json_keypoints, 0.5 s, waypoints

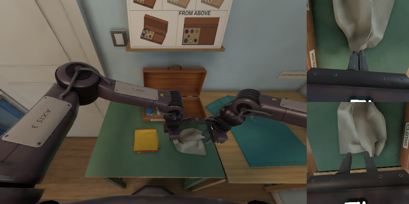R 387 -269 873, 1 14 -99, 100 0 1, 30. L 407 -110 849, 0 -14 -99, -100 0 0, 3. Base. Head 0 48. Camera 134 -3 1435, 67 0 -75, 0 -100 0
{"right": {"points": [386.4, -286.2, 991.4, 362.1, -268.7, 872.5, 412.2, -268.9, 872.8]}, "left": {"points": [407.7, -93.3, 967.6, 396.0, -110.1, 848.8, 418.6, -110.2, 848.7]}, "base": [0.0, 0.0, 0.000], "head": [0.000, 0.838]}

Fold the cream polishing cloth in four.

{"right": {"points": [362.2, -283.4, 994.1, 337.6, -265.9, 875.3, 387.7, -266.1, 875.5]}, "left": {"points": [407.9, -93.4, 967.5, 397.4, -110.1, 848.7, 417.8, -110.2, 848.7]}, "base": [-0.1, -0.1, 0.000]}
